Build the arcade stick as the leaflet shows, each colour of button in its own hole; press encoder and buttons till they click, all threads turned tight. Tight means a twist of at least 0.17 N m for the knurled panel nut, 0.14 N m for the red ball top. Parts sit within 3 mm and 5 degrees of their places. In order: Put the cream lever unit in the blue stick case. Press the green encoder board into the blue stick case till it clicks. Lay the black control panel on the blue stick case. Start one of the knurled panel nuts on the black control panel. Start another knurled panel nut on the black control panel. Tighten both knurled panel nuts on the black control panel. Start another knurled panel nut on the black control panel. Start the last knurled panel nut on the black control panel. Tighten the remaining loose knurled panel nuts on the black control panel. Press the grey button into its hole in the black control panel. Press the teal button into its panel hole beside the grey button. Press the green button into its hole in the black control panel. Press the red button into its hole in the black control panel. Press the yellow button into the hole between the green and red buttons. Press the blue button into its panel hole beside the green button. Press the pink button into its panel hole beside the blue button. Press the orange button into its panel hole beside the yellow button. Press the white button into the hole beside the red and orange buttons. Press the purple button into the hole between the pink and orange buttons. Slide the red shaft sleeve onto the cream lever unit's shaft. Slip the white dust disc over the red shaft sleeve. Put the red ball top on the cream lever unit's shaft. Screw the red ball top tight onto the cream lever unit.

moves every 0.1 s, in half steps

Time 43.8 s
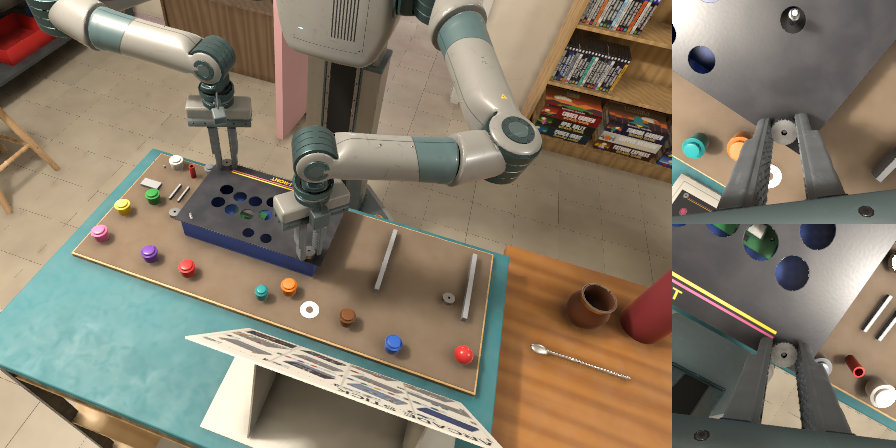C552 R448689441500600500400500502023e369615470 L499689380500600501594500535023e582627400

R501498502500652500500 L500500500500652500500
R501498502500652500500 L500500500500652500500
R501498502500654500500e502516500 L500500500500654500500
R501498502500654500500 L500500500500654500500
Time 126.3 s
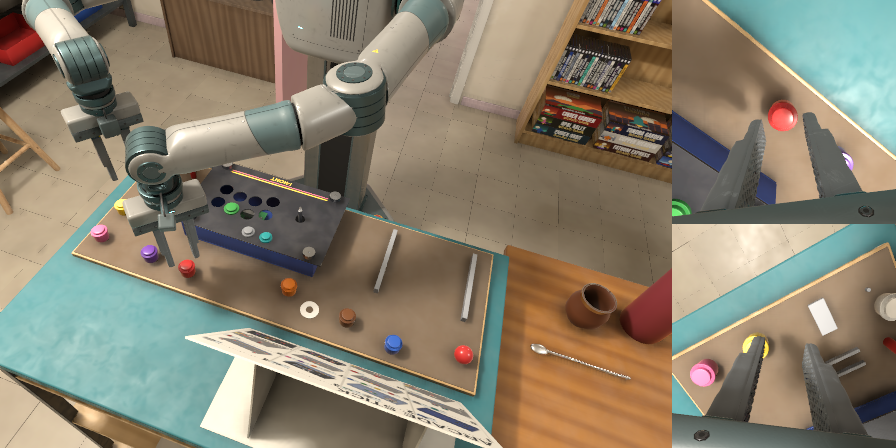C552 R396683423500600500581500559038e353621496 L437691375500600499413500450038e515613408

hold
hold
hold
L504510501
L504520501
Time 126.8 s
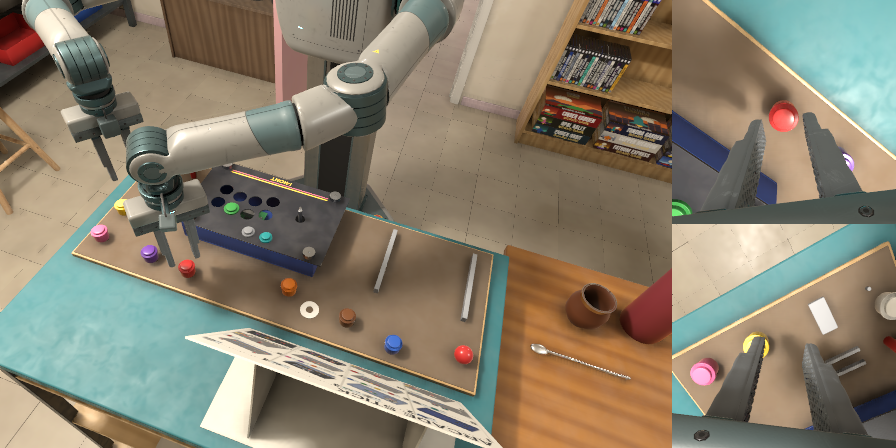C552 R397683422500600500581500559038e353621495 L437692374500600499413500450038e516613408

L504530501
L504530501
L503526503
L503518503
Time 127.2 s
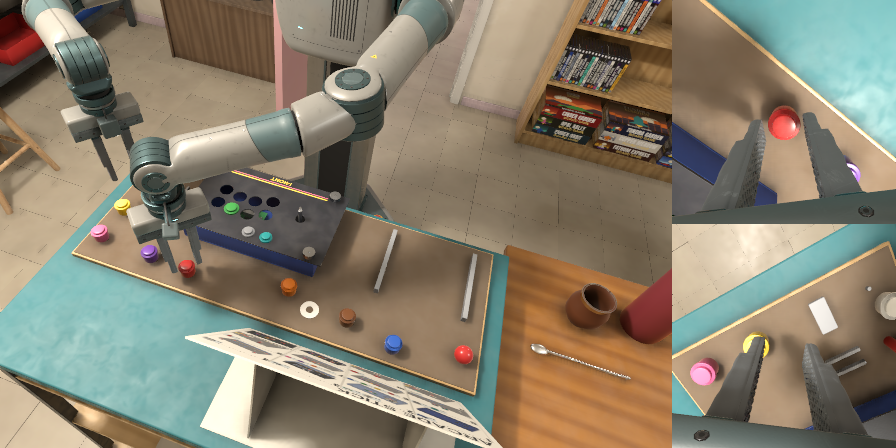C552 R397683422500600500581500559038e353621495 L437697374500600500413500450038e515616408

L503510503
L502502500500500500462
hold
hold
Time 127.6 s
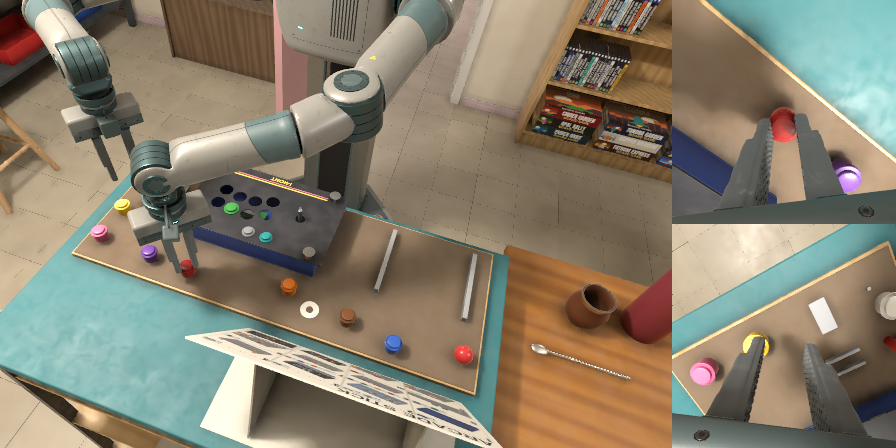C552 R397683422500600500581500559038e353621495 L437698374500600500413500450023e515617408

L503496503
L503494503
L503488503
L503478503
L509460506
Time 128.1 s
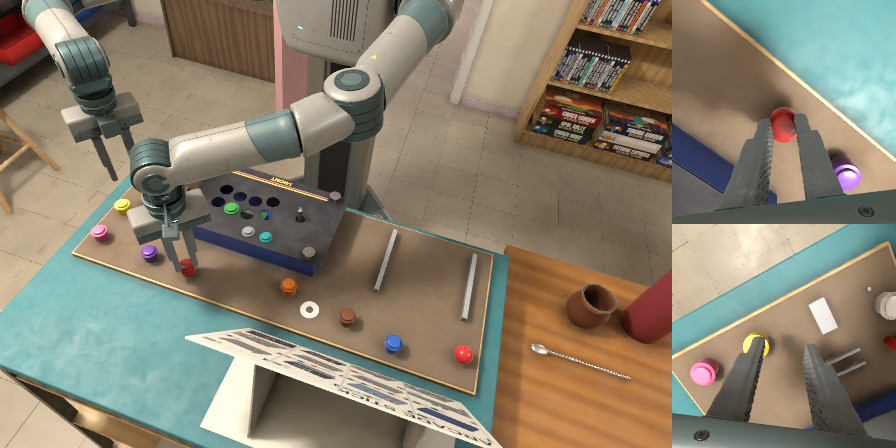C552 R397683422500600500581500559038e353621495 L437696374500600500413500450022e515616408

L516444512
L533430526
L551426543
L572430560
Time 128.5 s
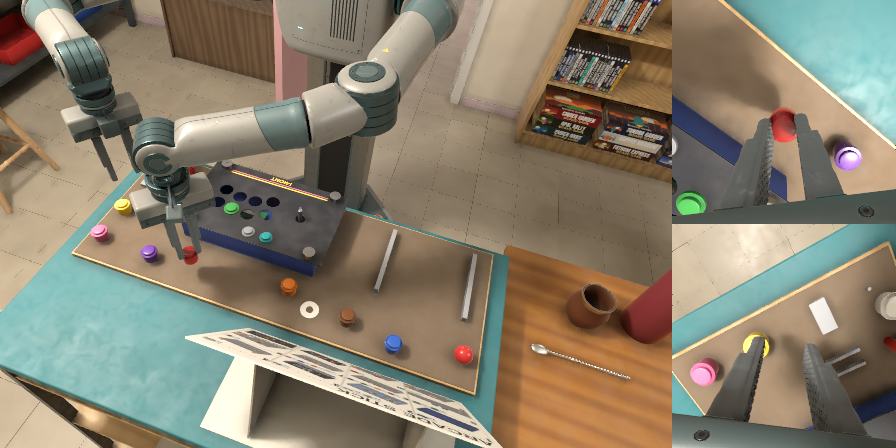C552 R396683422500600500581500559038e353621495 L441687377500600499413500450022e522610405

L587440574
L597452585
L602462588
L606472591
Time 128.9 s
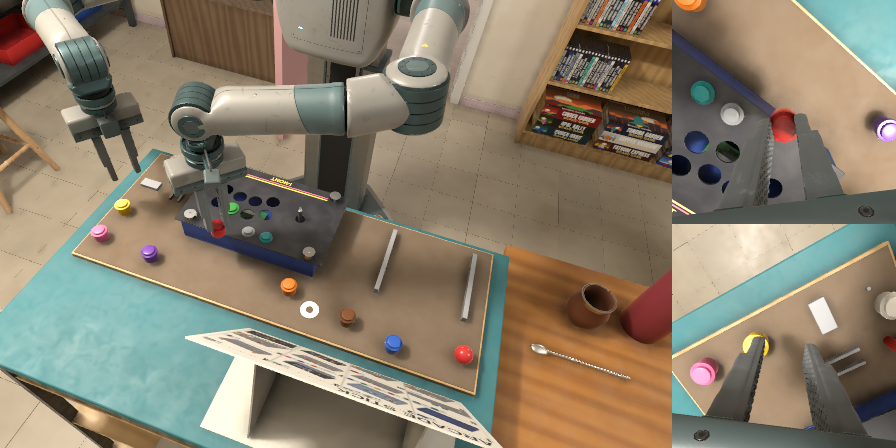C552 R397683422500600500581500559038e353621496 L455679389500600498413499450022e539603399

L606480589
L596492582
L582506571e569496494
Re501496496 L558518551
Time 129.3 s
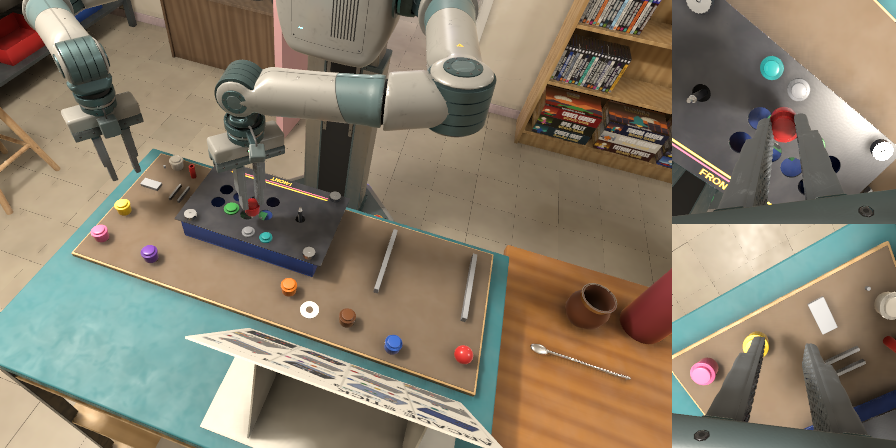C552 R397683422500600500581500559038e353621496 L470677402500600499413499450022e554601397

L536526531
L519520517
hold
R503498503
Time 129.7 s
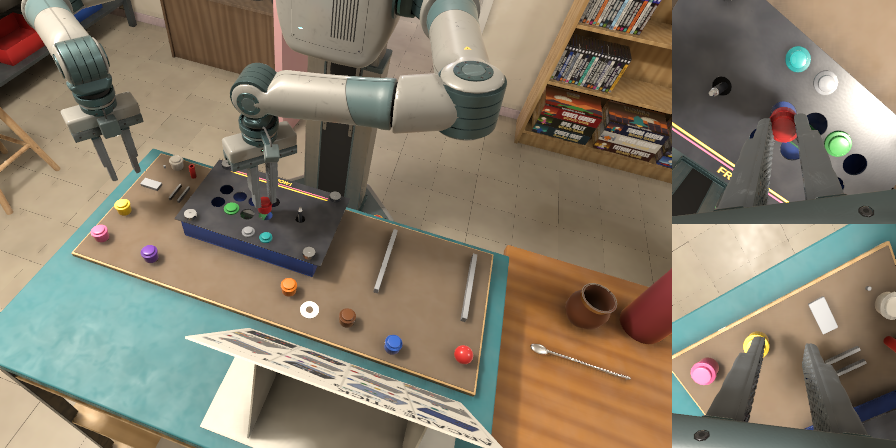C552 R397683422500600500581500559038e353620496 L474680405500600500413500450022e558602397

L503500503
hold
hold
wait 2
R500504492 L502508500
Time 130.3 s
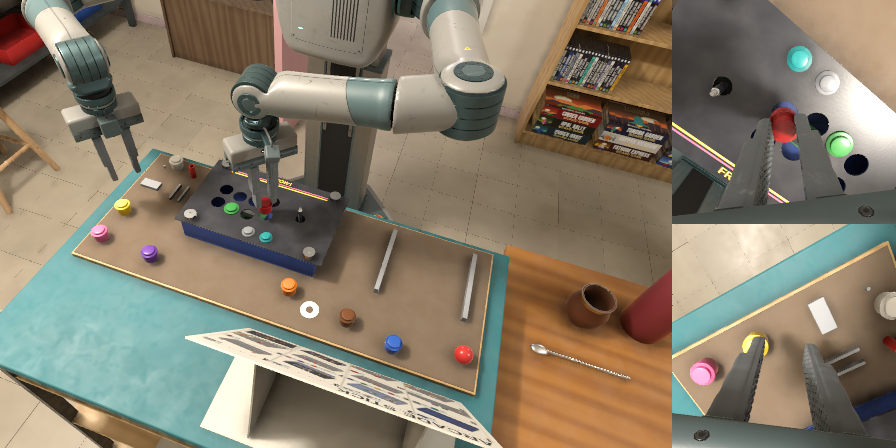C552 R397683422500600500581500559038e353620496 L474680406501600500413500450022e558602397

R496514483 L502516500
R492528465 L502522500
R486538454 L502522500
R486536454 L502524500
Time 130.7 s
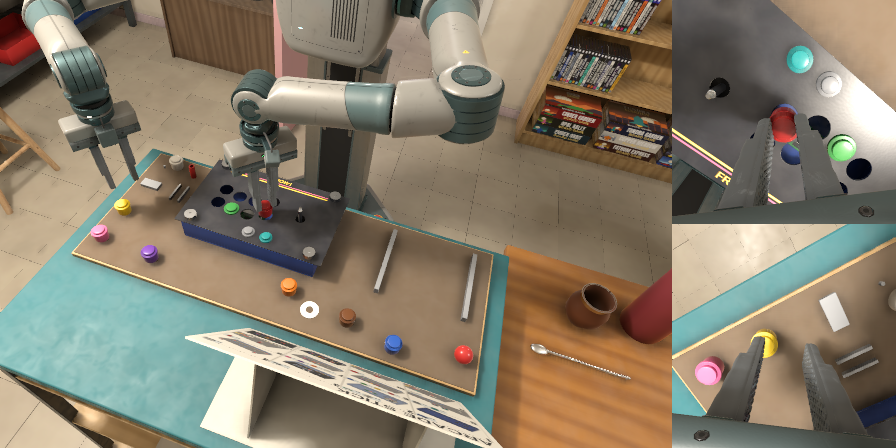C552 R396686419500600500581500559038e355622493 L474683406501600500413500450022e558604397

R490528463 L502528500
R495516478 L503530503
L503530503
L503526503
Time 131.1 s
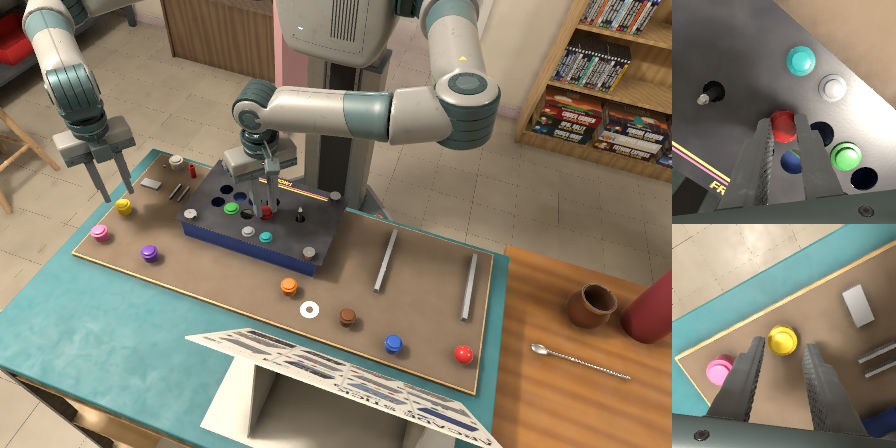C552 R394691413500600500581500559038e356624490 L474688406501600500413500450022e557607397

L502522500
L502516500
hold
L501508502
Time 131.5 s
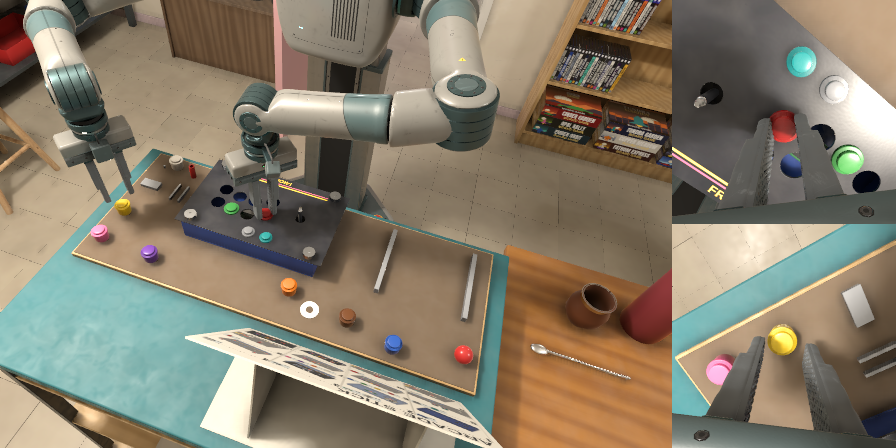C552 R394691413500600500581500559038e356624490 L474689405500600499413500450022e557608397

L503502503
L503496503
L503492503
L503490503
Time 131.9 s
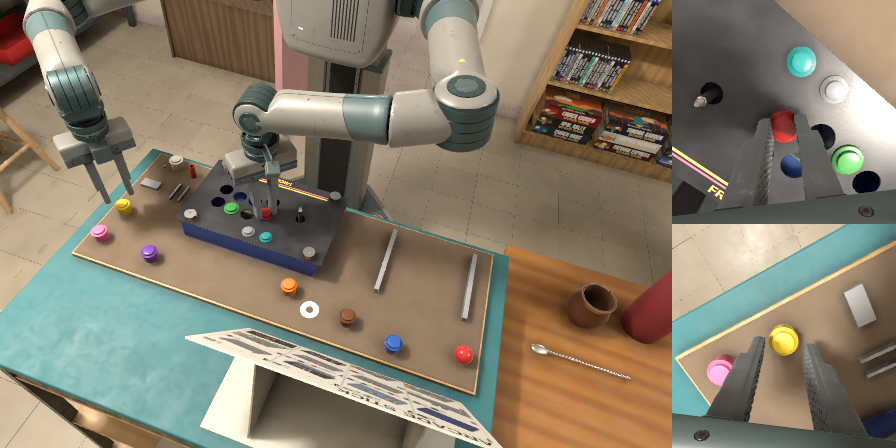C552 R394691413500600500581500559038e356624490 L474689405500600500413500450022e557608397

hold
hold
hold
L501490502
R504504501 L501492502500500500510
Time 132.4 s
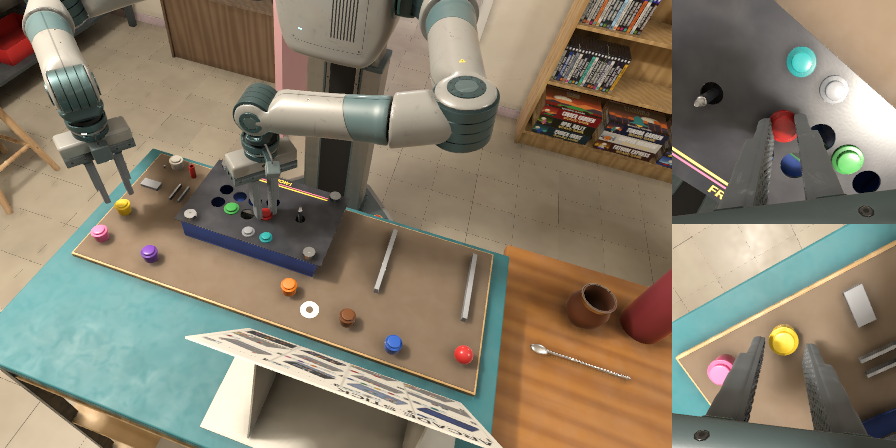C552 R393691413500600500581500559038e356624490 L474689405500600500413500450022e557608397

R502514500 L501496502500500500508
R501524502 L503496503
R501530502 L504494501
R502530500 L504478499
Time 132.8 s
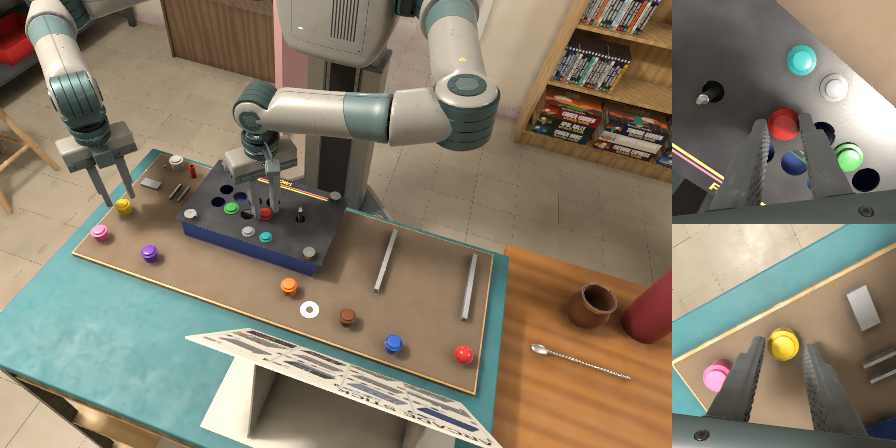C552 R393695413500600500581500559038e357625490 L474688406501600500413500450030e557608397

R502522500 L505456497
R502514500 L513444491500500502508
L525442479
R503502503500500500462 L546452462
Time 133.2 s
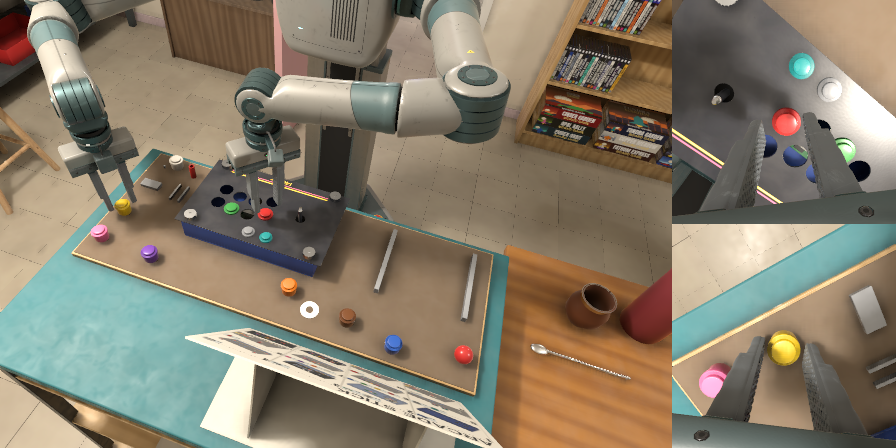C552 R393698413500600500581500559038e357627490 L476680404500600499413500450038e560603397

R504498501 L568466438
R502496500 L584482421
L596496410e585500506
R501490502 L598508406e584506508
